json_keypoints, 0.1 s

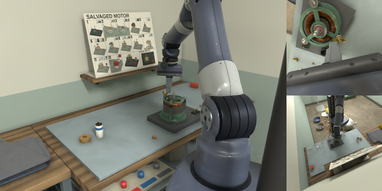R 387 -380 151, 2 1 -100, 92 38 2, 0. Base. Camera -24 585 514, 46 -82 -35, -87 -49 0
{"arm": {"points": [384.6, -380.9, 270.8, 377.3, -383.8, 150.7, 395.8, -376.1, 151.0]}, "base": [0.0, 0.0, 0.000]}

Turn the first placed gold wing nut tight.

{"arm": {"points": [379.5, -374.7, 271.2, 371.9, -377.5, 151.0, 389.7, -368.5, 151.4]}, "base": [-0.2, 0.0, 0.000]}
